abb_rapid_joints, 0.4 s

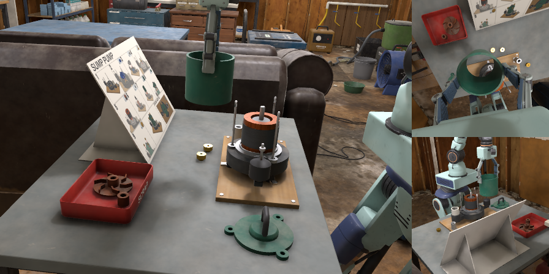R joints -19 22 -50 98 18 68 -24, 471 -161 285, 1 -1 -100, -18 -98 1, 109. Torso joints 373. Base. Camera 572 711 481, -10 -91 -40, -99 9 5
MoveAbsJ [-19.3,21.6,-49.6,97.9,17.5,67.7,-24.2], vmax, fine, tool0;
g_MoveTo 109.2;
Set_torso [372.8];
Set_base [0.0,0.0,0.0];

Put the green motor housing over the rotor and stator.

MoveAbsJ [-25.7,3.7,-53.8,110.5,3.2,66.6,-18.7], vmax, fine, tool0;
g_MoveTo 98.7;
Set_base [-0.1,0.0,0.0];
